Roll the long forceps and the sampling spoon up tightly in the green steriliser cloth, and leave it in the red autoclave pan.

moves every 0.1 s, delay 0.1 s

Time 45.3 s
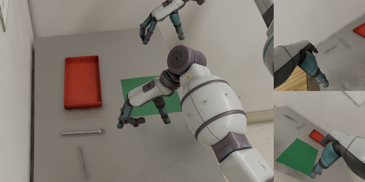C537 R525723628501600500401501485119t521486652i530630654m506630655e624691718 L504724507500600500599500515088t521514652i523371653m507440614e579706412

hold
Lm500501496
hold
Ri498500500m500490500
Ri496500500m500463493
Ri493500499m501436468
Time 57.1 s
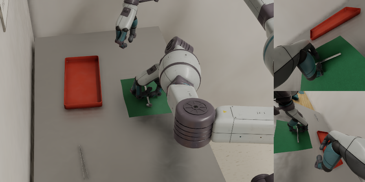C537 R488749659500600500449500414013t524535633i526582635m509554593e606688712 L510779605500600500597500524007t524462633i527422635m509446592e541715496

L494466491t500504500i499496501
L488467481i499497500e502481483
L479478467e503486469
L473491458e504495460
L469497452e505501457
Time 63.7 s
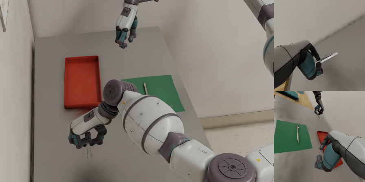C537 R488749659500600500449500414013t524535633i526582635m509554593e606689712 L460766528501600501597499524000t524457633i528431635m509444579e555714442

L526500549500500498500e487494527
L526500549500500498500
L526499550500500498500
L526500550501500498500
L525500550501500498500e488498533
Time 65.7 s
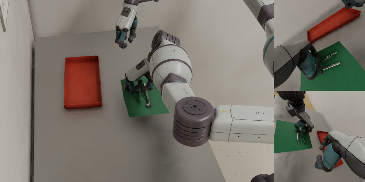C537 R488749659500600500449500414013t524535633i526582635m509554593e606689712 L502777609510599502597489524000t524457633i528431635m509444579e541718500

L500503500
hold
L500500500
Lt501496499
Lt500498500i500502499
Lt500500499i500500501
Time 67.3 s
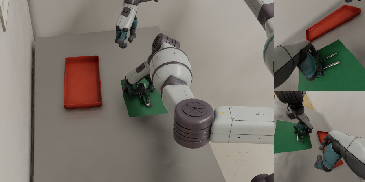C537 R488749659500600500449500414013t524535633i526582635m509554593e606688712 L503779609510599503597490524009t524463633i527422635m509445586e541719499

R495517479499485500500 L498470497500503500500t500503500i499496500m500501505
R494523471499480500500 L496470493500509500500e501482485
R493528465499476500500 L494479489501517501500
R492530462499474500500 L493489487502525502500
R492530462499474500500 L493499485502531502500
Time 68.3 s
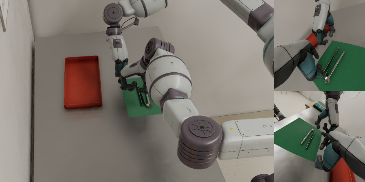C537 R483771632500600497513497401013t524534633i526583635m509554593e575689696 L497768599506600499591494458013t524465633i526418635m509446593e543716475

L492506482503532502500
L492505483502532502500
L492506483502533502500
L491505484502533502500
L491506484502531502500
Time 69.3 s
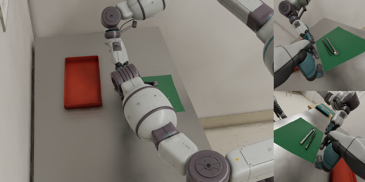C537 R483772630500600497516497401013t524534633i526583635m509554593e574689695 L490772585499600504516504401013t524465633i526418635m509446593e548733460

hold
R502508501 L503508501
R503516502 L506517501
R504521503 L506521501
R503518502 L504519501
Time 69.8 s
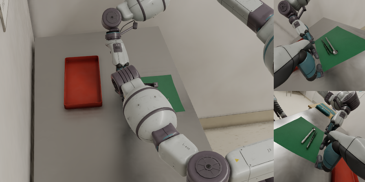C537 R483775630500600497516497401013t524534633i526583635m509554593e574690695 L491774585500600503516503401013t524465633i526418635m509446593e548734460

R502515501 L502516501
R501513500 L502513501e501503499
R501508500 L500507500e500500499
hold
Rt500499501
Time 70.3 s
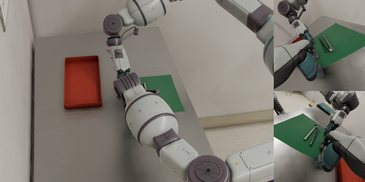C537 R484781631500600497516497401013t524535632i526582634m509554593e573693696 L493781586500600504516504401013t524465632i526418635m509446593e548738459

Lt501501501
Ri499501501 Li500499501
Rt500503501i500498501 Lt500498501i500503501
R499504500t500506501i500494501 L499504502t500494501i501506501
R500504499t500509501i501491501 Lt500491501i501509501
R500504498t500499500i500499500m500500499 L499505503499500500500t500500499i500501499
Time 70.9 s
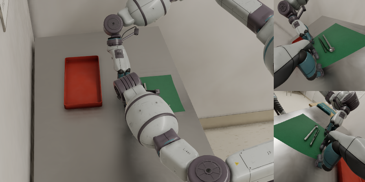C537 R484781630500600497516497401005t524541633i526578635m509554593e573693696 L493781586500600504516504401005t524460633i526423635m509446593e548738460

R500504499t501502498i501496498m500500497 L499505502t501497498i501504498m500500497
R499504499t501506496i501493496m500499496 L499505502t501494496i501508496m500501496
R499503499t501508497i501491497m500500496 L499503502t501492497
R500502498t500507498i501493498m500500496 L499503502t501493498i501507498m500500496
R500501498t500505499i501494499m500500496 L499502501t501495499i501506499m500500496
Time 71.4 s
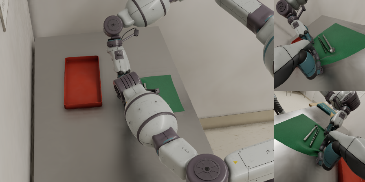C537 R484782629500600497516497401000t525546630i527572632m509554589e573693695 L492781587500600503516503401000t525454630i527429632m509447589e548738461

R500502498t501505499m500500496 L499502502t501495499m500500496
Rt501506499i501494499m500500496 Lt500496500i501505500m500500496
Rt501506499i501494499m500500496 Lt500495499m500500496
Rm500500496 Lt500494499i501505499m500500496
Rt501506498i501494498 Lt500493498i500506498m500499497
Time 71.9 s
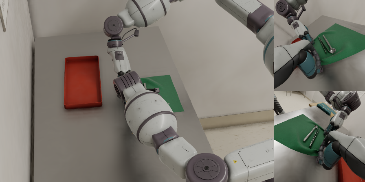C537 R485782628500600497516497401000t525549630i528568633m509554582e573693695 L492781588500600503516503401000t525451631i528432633m509446582e548737462

Rt501507498m500501497 Lm500499498
Ri501493498 Li501507497m500499498
Rm500502499 Lm500499498
hold
R500502501500499500500t501507497i501493497 L499502500500501500500
R502497501500492500500t501508497 L501497500500508500500
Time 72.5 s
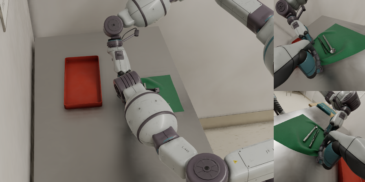C537 R485781628500600497516497401000t525549631i528568634m509556579e573693695 L492781588500600503516503401000t525451631i528432633m509445578e548737462

R504490501500485501500 L504490501500515501500t501493497
R505485501500482501500i501492497 L505485501500518501500i502508497
R505485501500483500500i501492496 L505485501500517501500
R504491500500489500500t501508496 L504491500500511500500t501492497
R501496500i502491496
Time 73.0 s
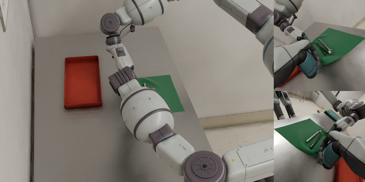C537 R487777629500600496537496407000t524549632i528568635m509556579e571692693 L494776588499600504494504400000t525451632i529433634m509445578e547738465

L500500500i500508496
Lt501491496
Rt502509496 Li501509495
R500500500500499500500 L500500500499501500500
R504499500500493503500 L504499501499507503500e499494502
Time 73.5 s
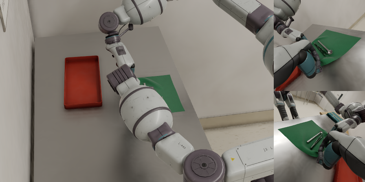C537 R487776629500600496541496409000t524549632i529567635m509556579e570691693 L495775588499600504490504401000t524450632i528433635m509445578e546738466

R509497501500485507500 L509497502498514506500
R514494502500479509500 L514494503497520509500
R516493503500477510500 L516493503496523510500
R515493503501477511500t502509496 L515493503496524510500
R515494502501476511500 L514494502496524510500
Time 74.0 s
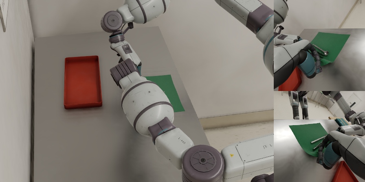C537 R491774629490599495563502422000t524550632i529567635m509556579e573691695 L499774589489599501466497406000t524450632i528433635m509445578e545735469

R515495502501477511500 L515495503496523511500e497489508
R516496503501478512500t502509496i501491495 L516496503494522512500e497486507
R516498503502480515500 L516498503492520514500e497483507
R516499503503481518500 L516499503491519515500e497481507
R516500503504483519500 L516500502491517517500
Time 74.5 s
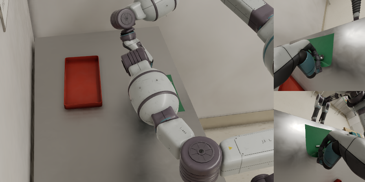C537 R498772630471595489586520452000t523550632i528567635m509556579e581692701 L505771590469595501435479427000t524450632i528433635m509445578e544730472

R517502503504484519500 L516502502490517517500
R519504504504485519500t503509496 L519504503490515517500
R522505505504486519500 L522505504490514517500
R524506505503489517500 L524506504491511515500
R522505504503492515500 L522504504492508512500
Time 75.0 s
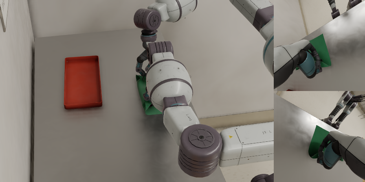C537 R507773632443580482582554481000t522550632i528567635m509556579e602704714 L514772592439579499429445456000t523450632i528433635m509445578e543719475

R514503502502495509500 L514503502495504507500
hold
L500501499
hold
hold
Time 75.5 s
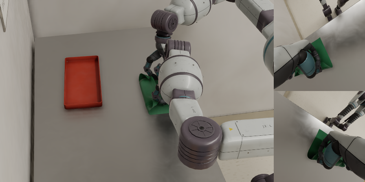C537 R512773633435574480576563487000t522551632i528567635m509556579e607710717 L519773592432574498432437463000t523450632i528433635m509445578e543717477

R502498501 L502498501
R502497501t503506497i501494496m500499501 L502497501t502494497i501506496m500500502e500494501
R501497500t502498499i499502498m500499506 L502497500t501502500i499499499m500501507
R501498500500501499500t502498501i499501500m500498512 L501498500t501502501i499498500m500502510
R502493501499504494500t502493502i499505501m500500509 L502493499503497495500t501507501i499494501m500500507
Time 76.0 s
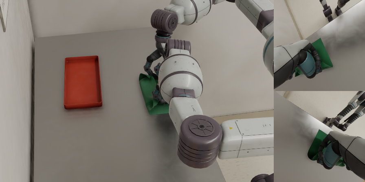C537 R512773633436574480576563487000t522550632i528568635m509555581e608710717 L519772593433574498432437463000t523451632i528432635m509445581e543716477

R504488502497507487500t501490502i499509501m500501505 L504487499507493489500t501510501i499491501m500499505
R506485502495512482500t500488501i499511500m500500503 L507485499510488484500t500512501i499489501m500499504
R509487502495516480500t500490501i499510500m500500502 L509488499511484482500t500510501i499491500m500500505
R511493503495521481500t500494500m500499503 L511494501511479484500t500506500
R512499504495524484500t500497500 L512499502510475487500e504513485
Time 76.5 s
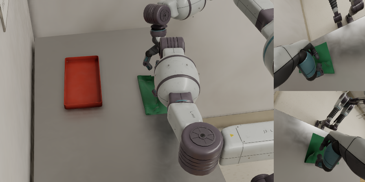C537 R516767634453587486585541468011t524536634i526581635m509555592e604704715 L523767592451587498429459442012t524465634i526419635m509445592e544722472

R514503504496527486500 L514503502508473488500e504511485
R514504503496527487500 L514503502508473489500e504511486
R514505503496527487500 L514505502508473489500e505515483
R513504503495527487500 L513504501509473489500e506513482
R513504503496527486500 L513504501509474488500
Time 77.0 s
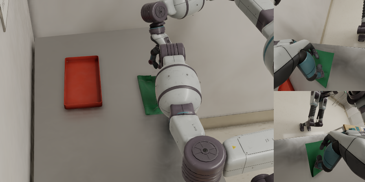C537 R523769636469595496571521433013t524534633i526582636m509554593e607708717 L531769593469595493455479413014t524466633i526418635m509445593e545727466

R514505504496526486500 L514505500509474488500
R513504504496526487500 L514504500508473489500
R513504504495526487500 L514505500508473489500
R512504504496524488500 L513504501508476490500
R510504504497521490500 L511503500507480491500e506509487
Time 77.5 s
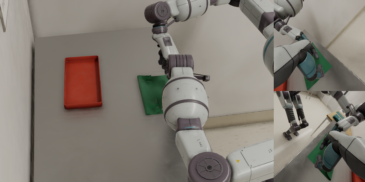C537 R531771638494600498531501405013t524534633i526583636m509554593e618721720 L539771594493600499502499400014t524466633i526418635m509445593e549735456

R506502502498513494500 L506502499504488495500e504505491
Le501500497
R500500500 L500500500
hold
hold
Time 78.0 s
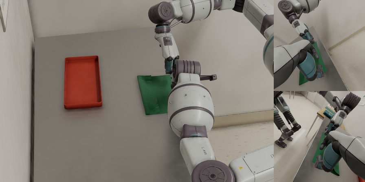C537 R534772639501600497516497401013t524534633i526583636m509554593e621726721 L542772594499600503517503401014t524466633i526418635m509445593e550736454

R498508500 L499508499
R496515499 L497516499
R496519498 L497520499
R496517498 L497517499
R499515499 L499515499
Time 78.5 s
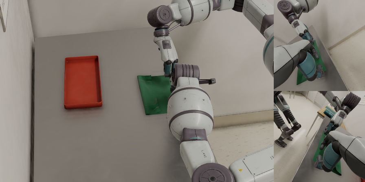C537 R533777638501600497516497401013t524534633i526583636m509554593e620725721 L541776594499600503516503401014t524466633i526418635m509445593e551740454

R500512500 L500512500
R500507500 L500507500
L500503500
hold
Ri499500500
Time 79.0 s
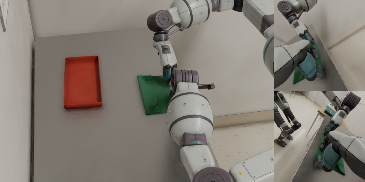C537 R532781638501600497516497401013t524535633i526582635m509554593e619724721 L541781593499600503516503401014t524466633i526418635m509445593e552742453

hold
R500503500t500503500i500497500 L500503501t500497501i500503501
R500503499t500507501i501494501 Lt500494501i501506501
R500503498t500510501i501490501 L499504502t500491501i501509501
R500503498t500499500i500499500m500500499 L499504502t500500499i500501499
R500504499t501502498i501496498m500500497 L499504502t500497498i500504498m500500497
R500504499t501506496i502492496m500499496 L499504502t501494496i501507496m500501496
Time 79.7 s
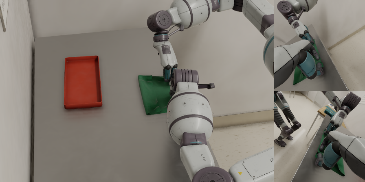C537 R532781637501600497516497401002t524542633i526576635m509554593e619724721 L541781594499600504516504401004t524459633i527424635m509445593e551743454

R500502498t501509497m500500496 L499503503t501492497i501509497
R500501498i501493498m500500496 Lt501494498i501507498m500500496
R500501498t500506499i500494499m500500496 L499501502t500495499i501506499m500500496
R500501498m500500496 L500501502m500500496
R500501498t501506498i501494499m500500496 L500501502t501494499i501506499m500500496
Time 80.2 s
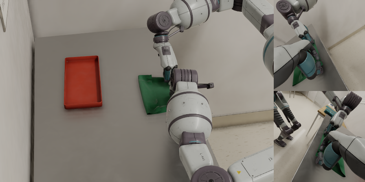C537 R532782636501600497516497401000t524546631i528570632m509554587e618723721 L540781595499600503516503401000t525455630i528430632m509446587e551743455

Rt502508497i501493498m500500496 Lt501493498i501506498m500500496
Rt501506498i501495499m500500496 Li501507498m500500496
Rt501507498 Lt502492497m500500496
Ri501494498m500501498 Lt502493498i501506498m500499497
Rt501507497m500501498 Lt501493498
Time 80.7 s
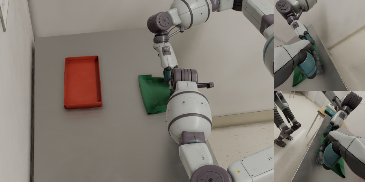C537 R533782636501600497516497401000t524549631i528567633m509554581e618723720 L540781596499600503516503401000t524452631i528433632m509446581e551743456

Rt501508497m500502498 Lm500499499
R500501500 L499501500500499500500t501493497i501506498
R498497500500504500500 L497497500500496500500i501507498
R495493500500509500500i501493497 L496493499500491499500
R493487501500513500500i501492497 L494487498500487499500t501492497i501507497e499488498
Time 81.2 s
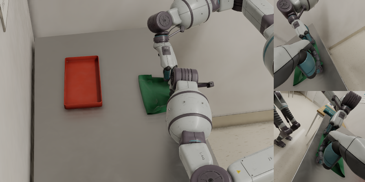C537 R532780636501600497511497401000t524550632i528568634m509556578e619724721 L539780596500600503522503403000t524451632i528434634m509445579e551742455

R493484500500515500500 L493484497500485500500i501507497
R493485500499514500500t502509496 L493484498500486500500i501508496
R495489500499511500500i502492496 L495489498500489500500t502491496
R496494500500506500500 L497494499500494500500
Ri502491496
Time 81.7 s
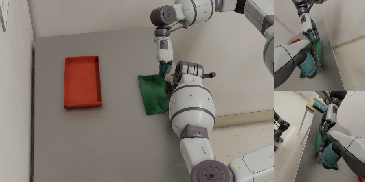C537 R529774636501600496490496401000t524550633i528567635m509556578e622728721 L536774595500600503541503409000t524450632i528433634m509445579e550738455

hold
hold
hold
R493495500500508497500 L493495499501493497500
R485489498500516494500 L484489497502485494500
R478484497501521491500 L477484495502478492500
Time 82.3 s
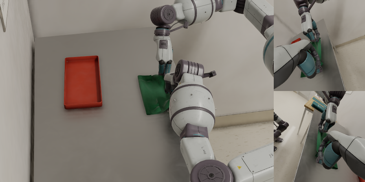C537 R528774636502600497487497401000t524550633i529567635m509556578e622727721 L536773595501600504544503410000t524450632i528433634m509445579e550737455

R476483496501523490500 L476483494502476491500e498490502
R475482497501525490500t502510495 L475483495502475490500e497488504
R475483497501526491500i501491495 L475483495502475490500
R474487498501525491500 L475487495502475490500
R474492497502524490500 L475492494501476489500i502509495
